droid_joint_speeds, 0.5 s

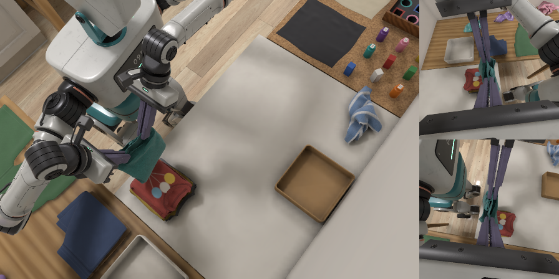R joints 108 74 -56 115 -46 112 -23, 290 -269 251, 3 38 -93, 99 -11 -1, 3. L joints 119 6 -78 94 -59 67 -1, 298 -186 252, -6 -57 -82, -99 10 0, 4. Torso joints 218. Base. Camera 692 -330 1065, -26 25 -93, 85 52 -10

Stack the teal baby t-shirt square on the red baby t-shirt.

[-0.07, 0.22, 0.02, 0.04, 0.01, 0.05, -0.21, 1.00, 0.04, -0.17, -0.07, -0.06, -0.04, -0.11, 0.09, 0.98, 0.000, 0.000, 0.000, 0.000]
